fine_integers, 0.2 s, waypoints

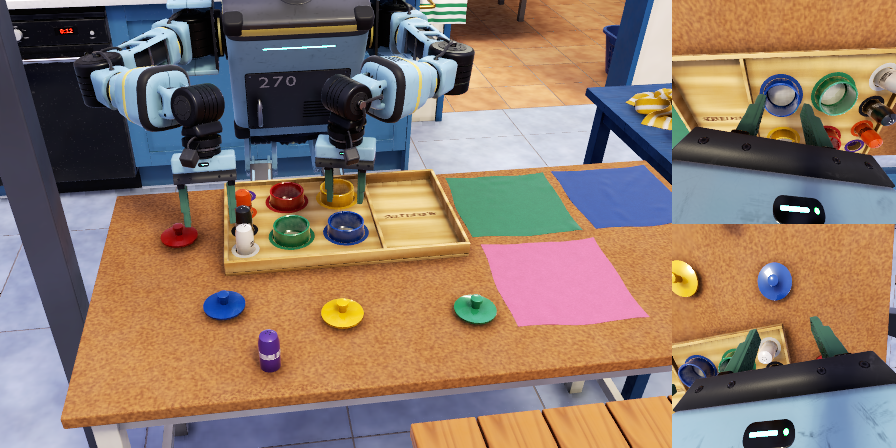R 647 -218 149, 28 0 -96, 1 -100 0, 70. L 582 45 134, 1 0 -100, -27 -96 0, 49. Base. Camera 1691 -138 838, -82 12 -57, 15 99 0
64733,-21845,14896,-31082,-205,-4377,7039,58238,4452,13375,31113,-4253,196,4900,0,0,0

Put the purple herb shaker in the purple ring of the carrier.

65112,-21782,14639,-31097,-206,-4311,7039,58622,4530,13123,31102,-4244,128,4900,3416,386,0
